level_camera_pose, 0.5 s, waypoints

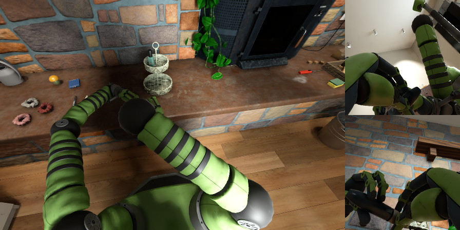R -131 603 550, -51 19 84, 11 -95 28, 20, tips 15 25 147, 23 60 143, 6 60 143. L -182 595 518, 77 40 -50, -31 91 26, 20, tips 15 -25 147, 24 -60 145, 5 -61 144. Camera 761, 0 79 61, 100 0 0
R467651387449519584511405528020t500500500i500500500m500500500 L454649379577540450469591526020t500500500i500500500m500500500

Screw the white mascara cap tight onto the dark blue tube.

R467650387453553570487417554004t501513499i499492498m500496499 L454649380561569461453571552005t501486500i499510497m501506497
